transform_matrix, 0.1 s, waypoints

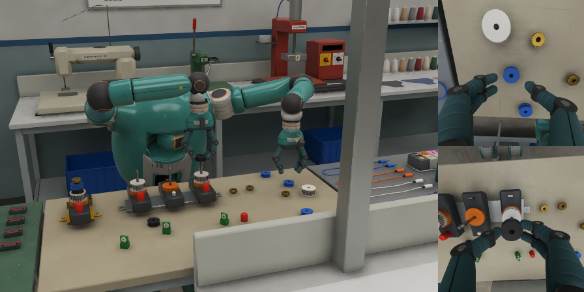R 455 48 156, 0 0 -100, 1 100 0, 29, tips 0 -24 145, 12 23 146, -12 23 146. L 453 371 64, 1 0 -100, 0 -100 0, 46, tips 0 32 145, 12 -30 147, -12 -31 147. Base. Camera 1867 -319 688, -90 28 -33, 30 96 -1
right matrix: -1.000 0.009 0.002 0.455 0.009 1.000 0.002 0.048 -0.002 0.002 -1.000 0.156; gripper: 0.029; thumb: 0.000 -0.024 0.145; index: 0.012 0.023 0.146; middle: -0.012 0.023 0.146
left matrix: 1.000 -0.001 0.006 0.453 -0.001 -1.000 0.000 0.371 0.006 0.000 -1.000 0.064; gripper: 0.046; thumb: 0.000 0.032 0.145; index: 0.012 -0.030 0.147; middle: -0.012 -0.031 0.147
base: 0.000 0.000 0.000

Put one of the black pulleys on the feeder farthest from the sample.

right matrix: -1.000 0.009 0.002 0.454 0.009 1.000 0.004 0.048 -0.002 0.004 -1.000 0.153; gripper: 0.015; thumb: 0.000 -0.008 0.140; index: 0.012 0.010 0.142; middle: -0.012 0.011 0.143
left matrix: 1.000 0.000 0.008 0.453 0.000 -1.000 0.010 0.369 0.008 -0.010 -1.000 0.044; thumb: 0.000 0.032 0.146; index: 0.012 -0.031 0.147
base: 0.000 0.001 0.000
